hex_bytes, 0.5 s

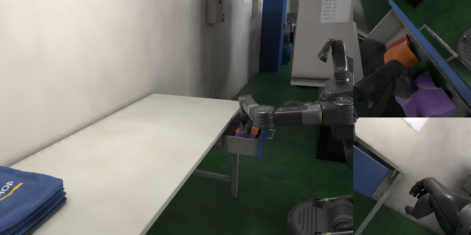R 730 666 1935, -65 71 27, -64 -71 29, 34, tips 15 22 124, 21 72 126, 4 72 125, -12 71 122, -27 74 109. L 407 699 1630, -14 94 -32, -38 -35 -86, 6, tips 14 -29 125, 21 -49 125, 4 -50 127, -12 -46 121, -28 -49 110. Base. Camera 1405, -1 33 94, 100 3 0

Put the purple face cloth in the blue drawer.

800800800800800800A3A8008008008008008008008008008008008008008008008017E57F385080180FFE77FD80780F800800800800800800800800800800800800800800800
